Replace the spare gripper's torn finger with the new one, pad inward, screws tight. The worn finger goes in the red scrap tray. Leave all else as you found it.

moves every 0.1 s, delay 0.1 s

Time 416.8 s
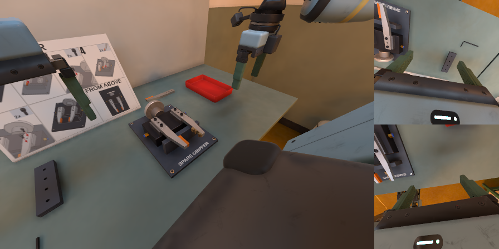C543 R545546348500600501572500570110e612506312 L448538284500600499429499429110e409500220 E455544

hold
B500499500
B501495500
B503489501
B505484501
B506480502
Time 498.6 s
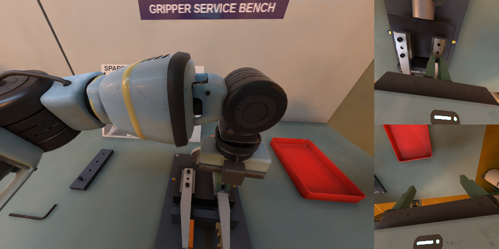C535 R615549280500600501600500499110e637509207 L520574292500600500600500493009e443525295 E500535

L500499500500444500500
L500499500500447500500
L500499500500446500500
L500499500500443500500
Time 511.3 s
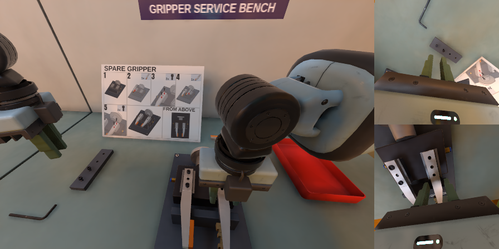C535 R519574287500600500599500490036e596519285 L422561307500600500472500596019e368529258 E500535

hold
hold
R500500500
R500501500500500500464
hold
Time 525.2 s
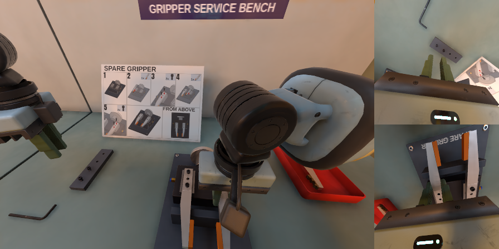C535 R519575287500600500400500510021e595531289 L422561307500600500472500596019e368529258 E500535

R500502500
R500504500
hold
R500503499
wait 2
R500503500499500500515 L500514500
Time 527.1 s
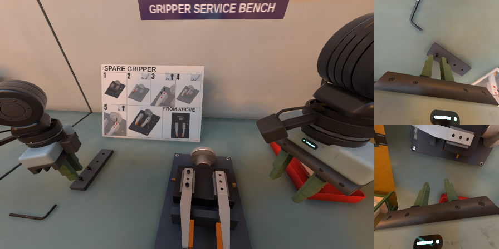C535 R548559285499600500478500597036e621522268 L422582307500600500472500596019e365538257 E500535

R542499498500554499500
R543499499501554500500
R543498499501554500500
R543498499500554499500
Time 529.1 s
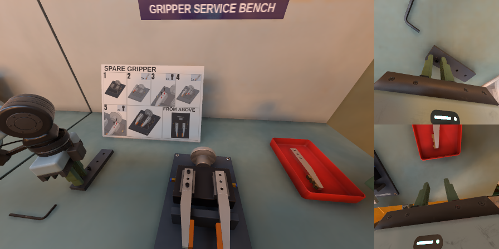C535 R590557284500600500600500499036e642532235 L422589307500600500472500596019e365539257 E500535

hold
L500500500501500500481
hold
L500500500500500500500
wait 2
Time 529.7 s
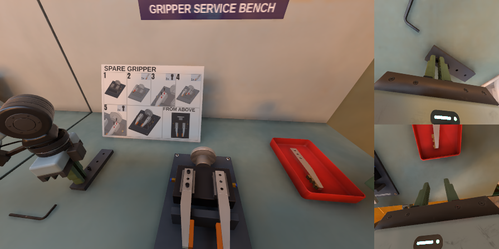C535 R590557284500600500600500499036e642532235 L422589307500600500472500596009e365539256 E500535

hold
L500484500
L500468500
L501457500
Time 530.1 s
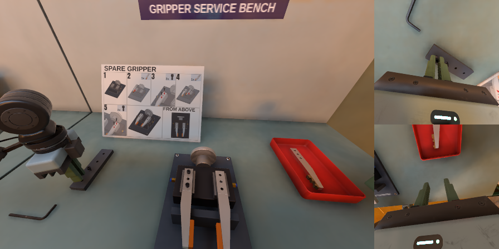C535 R590557284500600500600500499036e642532235 L422585307500600500472500596009e365539256 E500535

L503453499500498500500e506479504
L513454498499492500500
R500500500 L525461498499484500500
L538476498500476500500
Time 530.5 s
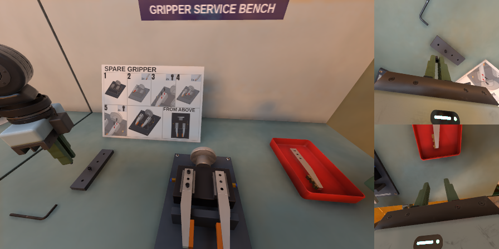C535 R590558284500600500600500499036e642532236 L426565307500600500464500593009e368531259 E500535

L547490497500470500500
L551497497500467500500e528481525
L551500497500467499500
L551500497500467499500
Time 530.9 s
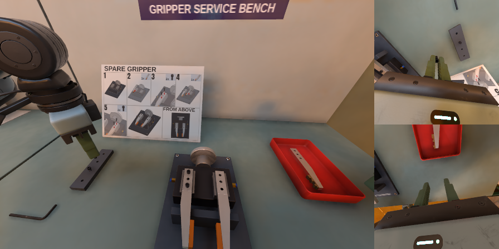C535 R590557284500600500600500499036e642532235 L446561306499600500427499568009e378523269 E500535

L551500497499466499500
L551501497500466499500e538483520
L551501496500467499500e540482517
L551499497500467499500e542483515
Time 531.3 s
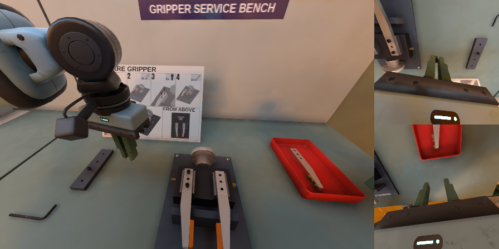C535 R590557284500600500600500499036e642532235 L469561304499600500403499524009e394515279 E500535

L551500497500466499500e545484513
L551500497500466500500e546484510
L551500497500467500500e547486507
L551500497500467499500e548487504
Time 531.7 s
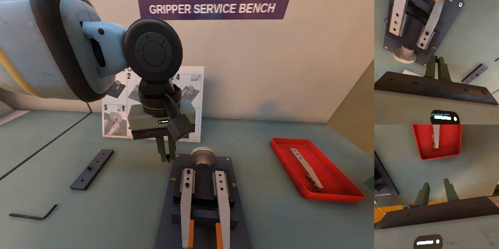C535 R590557284500600500600500499036e642532235 L491561303499600500404499474009e414508285 E500535

L550501496500467499500e548489501
L549501497501467499500e547497502
L546504497500467500500e544506504
L533511498500471500500
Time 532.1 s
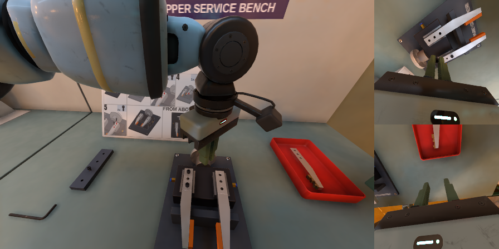C535 R590557284500600500600500499036e642532236 L513561301499600500428499431009e435504286 E500535

L519516499500478499500
L507511500500487499500
L501504500
hold
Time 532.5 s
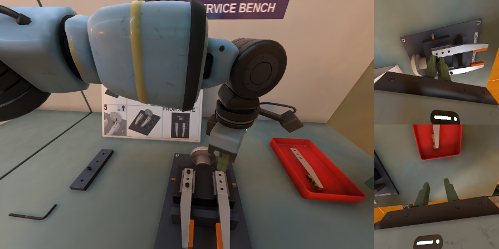C535 R590557284500600500600500499036e642532235 L521566301500600499450499413009e445506287 E500535

hold
L499505500
L499511500
L499513500
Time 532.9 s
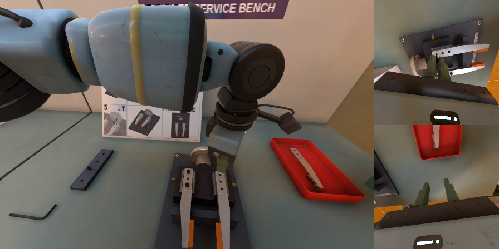C535 R590557284500600500600500499036e642532235 L520568301500600499450499413009e445506287 E500535

L500511500
L500506500
hold
hold
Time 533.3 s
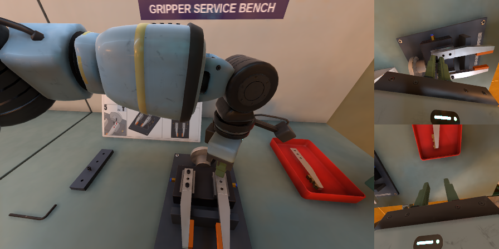C535 R590557284500600500600500499036e642532235 L520571301500600499450499414009e445508288 E500535

L500503500500490500500
L500505501501479500500
L500506500501476500500e502493496
L500505500500479500500e502493496
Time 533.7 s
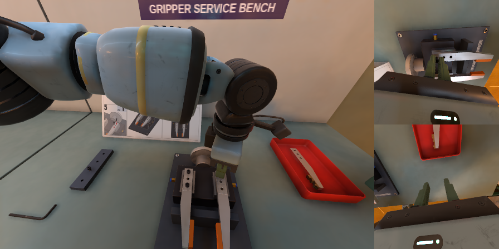C535 R590557284500600500600500499036e642532235 L520573301500600500468500405009e445508288 E500535

L501503500500487500500
hold
hold
hold
L500500500500525499500
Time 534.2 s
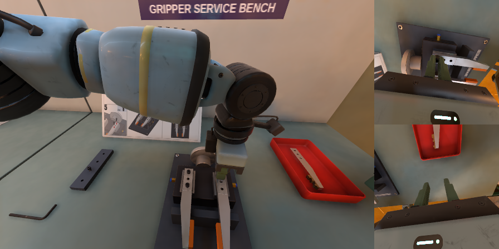C535 R590557284500600500600500499036e642532235 L520574301499600500484500401009e446506287 E500535

L500500500500550500500e496514508
L500500500500559500500
L500500499500559500500e498514507
L500501499500559500500
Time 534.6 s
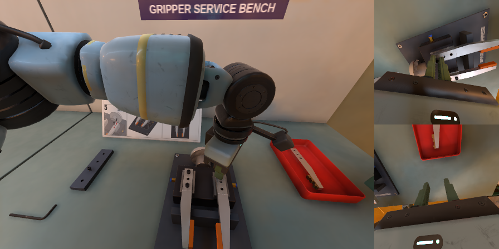C535 R590557284500600500600500499036e642532235 L520574301500600500431500427009e444511290 E500535

L500501499500559501500
L500500499500559501500e499513505
L500500499500560500500
L500500499500559500500e499511504
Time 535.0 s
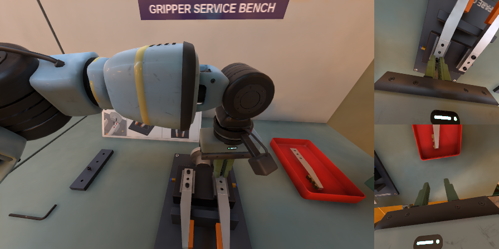C535 R590557284500600500600500499036e642532235 L520574301500600500400500508009e444517292 E500535

L500500499500559500500
L499500499500559500500e499509503
L499500499500559501500
L499500499501559501500
